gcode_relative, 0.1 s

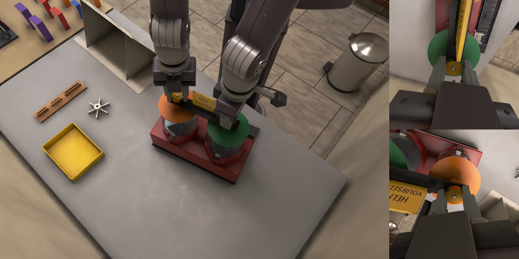R 402 -152 1085, -1 0 -100, 26 -96 0, 30. L 431 -7 1085, 0 0 -100, -97 25 0, 30. Base. Camera 756 -4 1667, -42 -12 -90, -27 96 0

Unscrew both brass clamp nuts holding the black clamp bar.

T1 G91 G1 X0.0 Y0.0 Z0.0 A0.3 B0.1 C11.5 S21.2
T2 G91 G1 X0.5 Y-0.2 Z0.0 A0.0 B0.0 C11.4 S21.2
